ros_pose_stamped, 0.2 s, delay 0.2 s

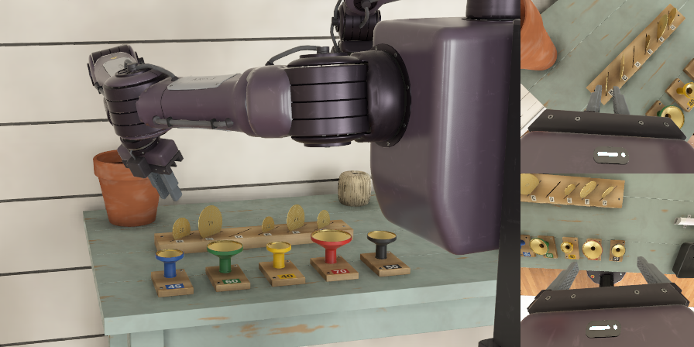R 509 -56 234, 0 0 -100, 0 -100 0, 110. L 687 242 118, 25 -45 -86, -86 -52 2, 20. Camera -846 695 544, 90 -37 -24, -38 -92 0
right_pose: {position: {x: 0.5092, y: -0.0558, z: 0.2336}, orientation: {x: 1.000, y: -0.001, z: -0.001, w: 0.001}}
right_gripper: {position: 0.1100}
left_pose: {position: {x: 0.6875, y: 0.2420, z: 0.1179}, orientation: {x: 0.840, y: -0.472, z: 0.226, w: 0.140}}
left_gripper: {position: 0.0200}

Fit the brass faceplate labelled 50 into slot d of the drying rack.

right_pose: {position: {x: 0.5092, y: -0.0555, z: 0.2335}, orientation: {x: 1.000, y: 0.000, z: 0.000, w: 0.001}}
left_pose: {position: {x: 0.6912, y: 0.2409, z: 0.1136}, orientation: {x: 0.843, y: -0.488, z: 0.195, w: 0.112}}
